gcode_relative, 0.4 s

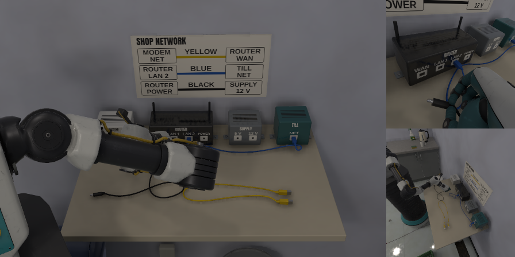R 340 -542 60, 41 1 -91, 10 -99 4, 0, tips 16 37 106, 19 53 108, 7 45 63, -10 43 56, -22 42 51. Base. Camera -742 -99 994, 71 -39 -59, -49 -87 -2

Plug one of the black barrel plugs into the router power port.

G91 G1 X-29.7 Y-77.1 Z-10.9 A1.8 B-6.0 C-23.2 S0.0
M100 (thumb) -0.3 -2.6 1.5
M100 (index) -0.1 1.3 1.1
